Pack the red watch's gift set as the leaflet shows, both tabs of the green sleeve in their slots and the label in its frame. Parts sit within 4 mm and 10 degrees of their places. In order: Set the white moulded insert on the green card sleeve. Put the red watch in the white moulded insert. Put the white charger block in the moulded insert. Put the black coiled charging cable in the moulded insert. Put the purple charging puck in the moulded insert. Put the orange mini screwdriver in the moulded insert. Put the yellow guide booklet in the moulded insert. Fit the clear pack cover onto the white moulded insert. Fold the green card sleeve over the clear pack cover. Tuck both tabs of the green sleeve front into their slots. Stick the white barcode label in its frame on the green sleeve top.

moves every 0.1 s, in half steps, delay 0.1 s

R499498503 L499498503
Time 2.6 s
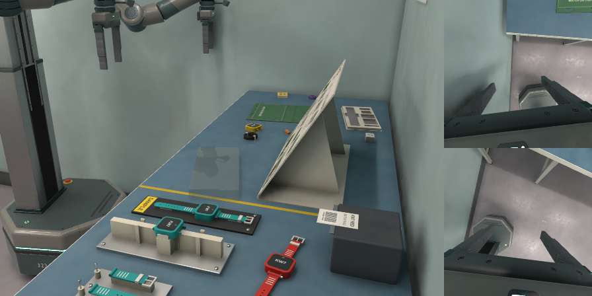C522 R407566606500600500488500401128e356505538 L488571721500600500488500401128e409533711

B502498498
B507492493
R498498501 L498498501 B514485486
B522477479
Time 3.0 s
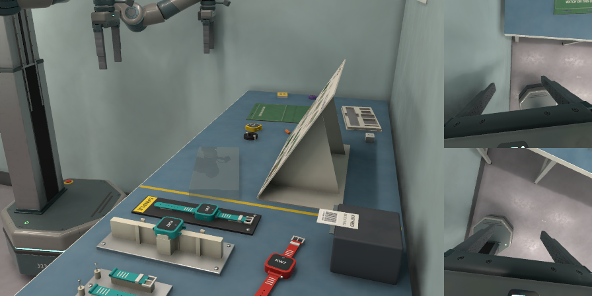C522 R407565604500600500486500401128e356505537 L490571718500600500486500401128e410533709

B528469473
B534462468
B538457463
B541453458
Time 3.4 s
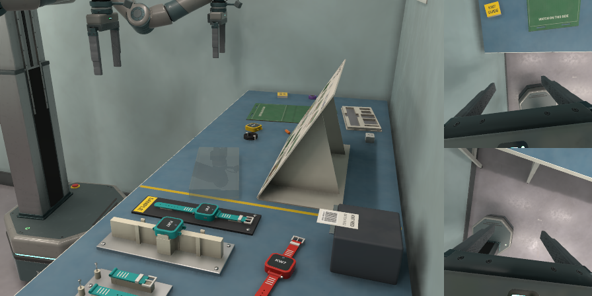C522 R410566580500600500478500402128e354505520 L502571687500600500478500402128e421533688

B543449456
B545447454
B546447454
B545448454
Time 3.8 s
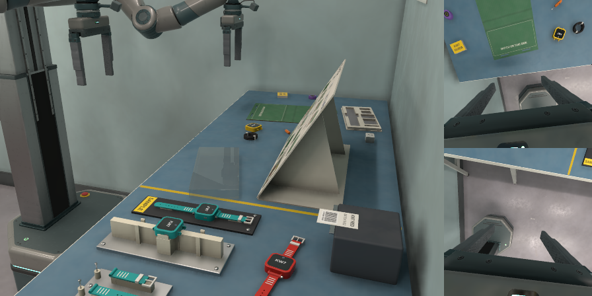C522 R409566544500600500466500406128e346505493 L514571638500600500466500406128e433533650

B544450456
B541453459
B537458463
B532464468
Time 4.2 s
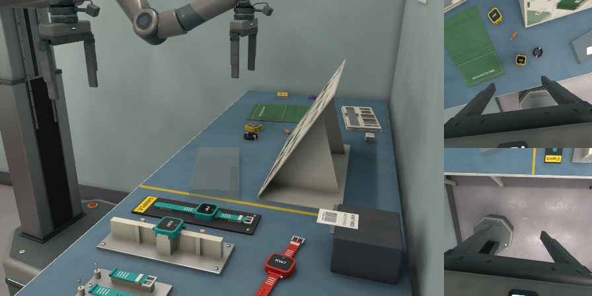C522 R404566509500600501454500411128e335505466 L521571589500600501454500411128e442533611

B526470473
B520477480
B514485487
B507494493
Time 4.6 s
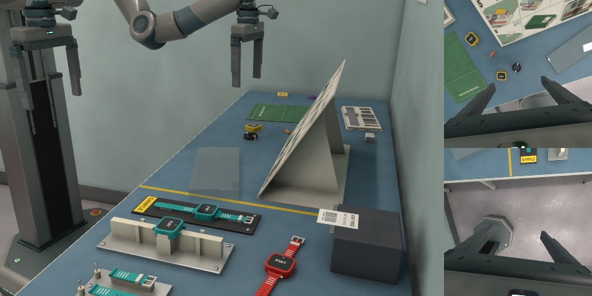C522 R399566490500600501448501415128e326505450 L521571561500600501448501415128e445534586

hold
hold
hold
hold
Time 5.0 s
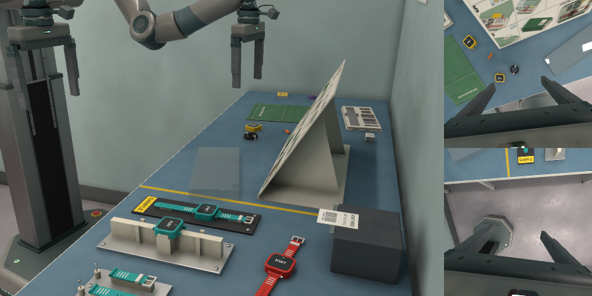C522 R399565490500600500447500415128e325505448 L521571560500600500447500415128e445534583

hold
hold
hold
hold
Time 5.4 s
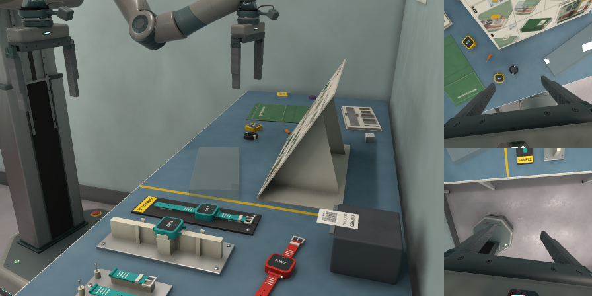C522 R399566488500600500447500415128e325505448 L521571558500600500447500415128e445533583

hold
hold
hold
hold
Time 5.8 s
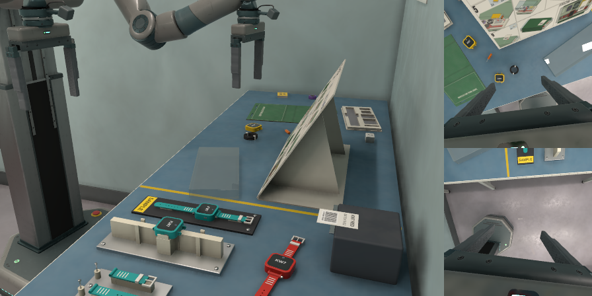C522 R399566489500600500447500415128e325505448 L521571559500600500447500415128e445533583

L502496504
L507494505499502498500
L515490508498504496500
L527484509497508493500e521498516
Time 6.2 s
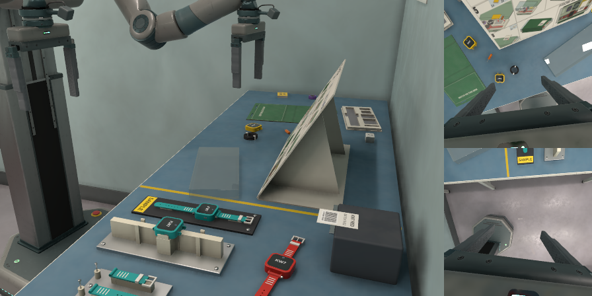C522 R399566489500600500447500415128e325505448 L522571559500600500447500415128e445533583

L538476510497510488500e529500524
L550470511496514487500e537500531
L559464516497518484500e544498536
L567458519496522482500e552496544
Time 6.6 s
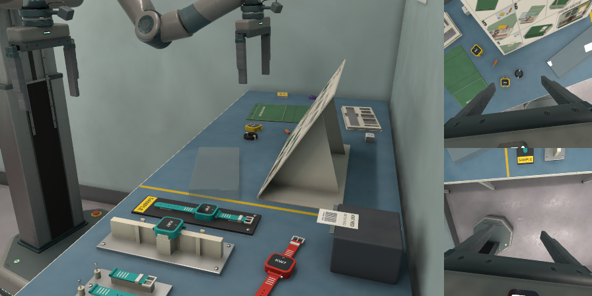C522 R399566489500600500447500415128e325505448 L528567560506600498442502419128e449533586

L573452522497524479500e556496551
L577446525496528478500e562494559
L577442527498530477500e565492566
L578440529499534476500e567488574
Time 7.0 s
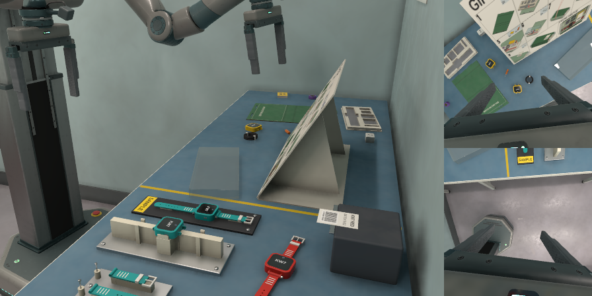C522 R399566489500600500447500415128e325505448 L540560564517598495431509428128e457533594

L577438531501538475500e571486581
L575438535504542476500e571482588
L569440538505544478500e570478595
L562446541507544479500e569474600
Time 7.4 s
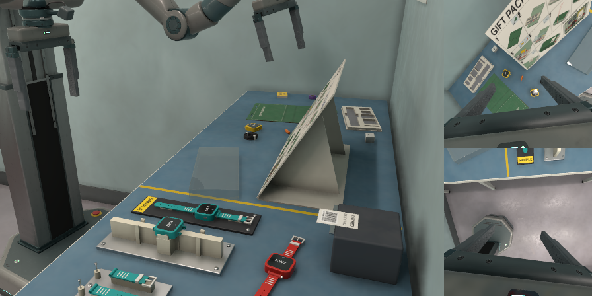C522 R399566489500600500447500415128e325505448 L553550568529595492420520444128e468531607

L554452547509546482500e567470605
L545458552512548483500e563466612
L537466558514548489500e558462616
L529476564516548492500e553458619
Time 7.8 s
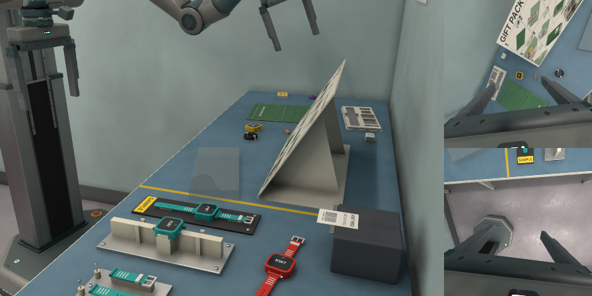C522 R399566489500600500447500415128e325505448 L562542575537592489411532468128e479527624

L521486572518546496500e549454619
L514496580518544500500e542452619
L506504586519542502500e536448620
L499512594519540506500e527448620
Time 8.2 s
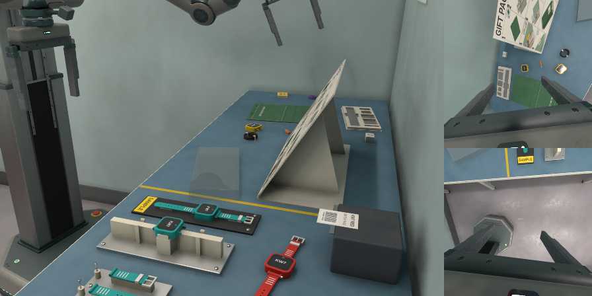C522 R399566489500600500447500415128e325505448 L566540587536593490407536496128e487520643

L491516600518538509500e522446618
L484522605516534515500e515444613
L477526609515530517500e508444609
L472526611514526520500e503444603
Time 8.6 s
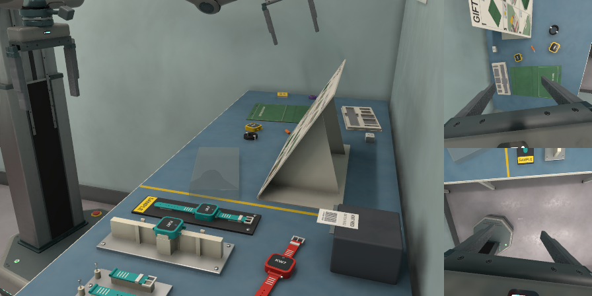C522 R399565489500600500447500415128e325505448 L564544602529595493407530519128e491512664

L467526611512522521500e498448597
L464524609510520520500e494452589
L460524606510516520500e491454582
L459522600507514519500e488456577
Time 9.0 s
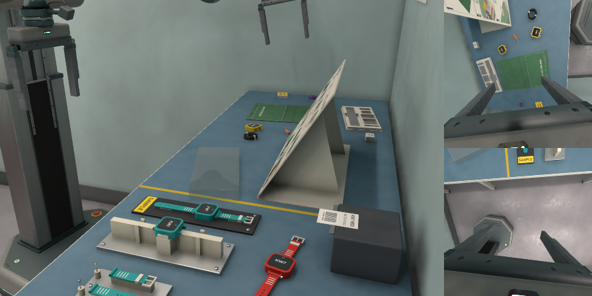C522 R399566489500600500447500415128e325505448 L559548620518598497407518533128e491503681

L460520593505510520500e488460566
L461516585504508518500e486466558
L465514575503506516500e486470549
L467510565503506514500e487474542
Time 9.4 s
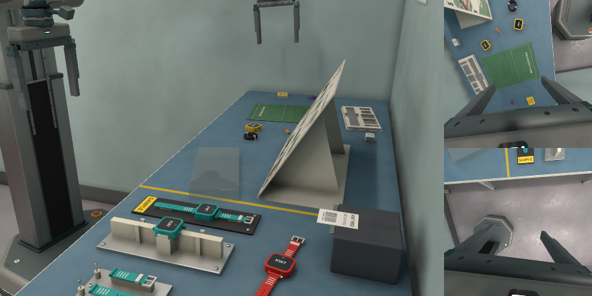C522 R399565489500600500447500415128e325505448 L553552635508600499408507539128e488497694

L472508552502504513500e489480532
L475506541e491484527
L483504528501502506500
L488500517
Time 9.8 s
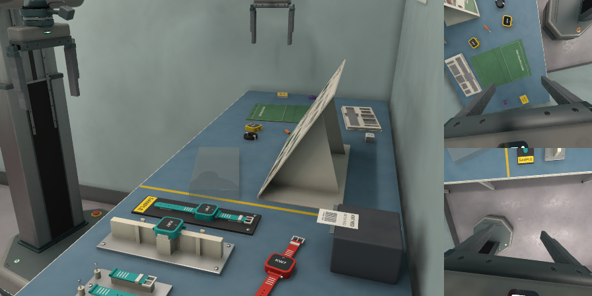C522 R399566489500600500447500415128e325505448 L549554644501600500409501541128e486493701

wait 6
L496496500
hold
hold
hold
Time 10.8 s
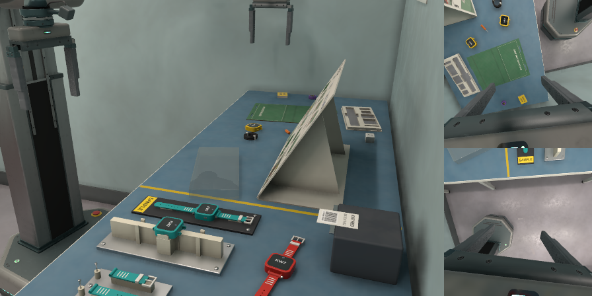C522 R399565489500600500447500415128e325505448 L548554645500600500409500542128e485492702

hold
B504501499
B512502497
B522503495
B531505494
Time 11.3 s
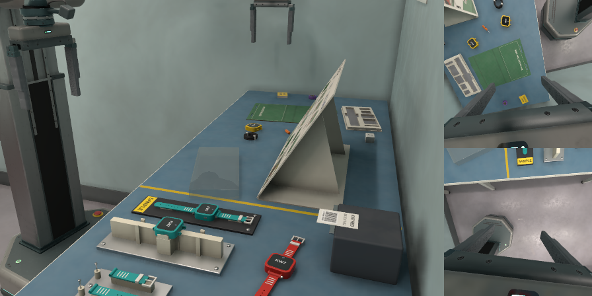C522 R400565488500600500447500415128e326505448 L550553643501600500409501542128e487492701

B540506492
B546507491
B551508490
B554508489
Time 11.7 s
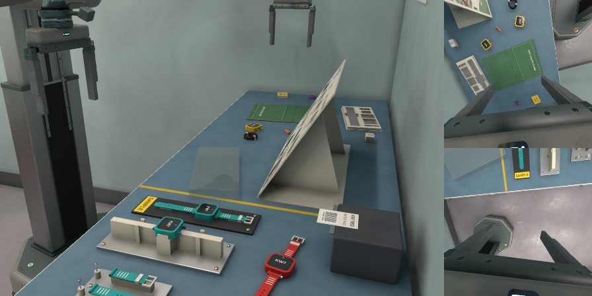C522 R415566479500600500445500417128e337505442 L568554631500600500410500544128e504492691

B556508488
B555508488
B553509489
B550508490
